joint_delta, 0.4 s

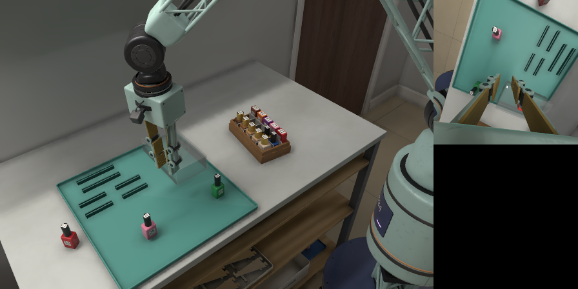R joints -8 33 102 -1 46 -53, 774 97 130, -2 -2 -100, 88 -48 -1, 36. Torso joints 23. Base. Camera 528 831 827, 11 -76 -64, -99 -13 -2

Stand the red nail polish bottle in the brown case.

R456571352512563447500 B500500500
